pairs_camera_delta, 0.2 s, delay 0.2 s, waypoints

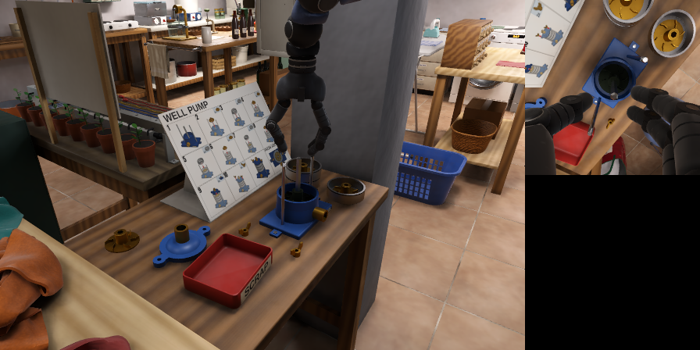R 87 -72 902, 0 88 47, 100 4 -8, 48, tips 0 -38 177, 15 34 178, -15 32 178. Base. Camera 554, -1 -89 -46

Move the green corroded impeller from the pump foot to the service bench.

position x=+1 y=+64 z=+29 rotation rx=-0.6 ry=-2.5 rz=-1.7 grip=-7 thumb thumb_x=+0 thumb_y=+4 thumb_z=+0 index index_x=+0 index_y=-3 index_z=+0 middle middle_x=+0 middle_y=-2 middle_z=+0 | base forward=+0 left=+0 turn_left=+0.0
